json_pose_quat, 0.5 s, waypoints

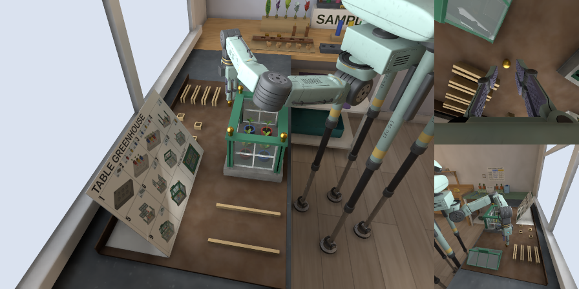R 566 -311 78, 0 0 -100, 1 100 0, 36. Base. Camera 939 649 750, -22 -69 -69, -95 33 -2
{"arm": {"position": [0.566, -0.311, 0.078], "rotation": [0.001, 0.003, 1.000, -0.001], "gripper": 0.036}, "base": [0.000, 0.000, 0.000]}

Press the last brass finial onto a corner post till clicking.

{"arm": {"position": [0.566, -0.311, 0.038], "gripper": 0.040}}
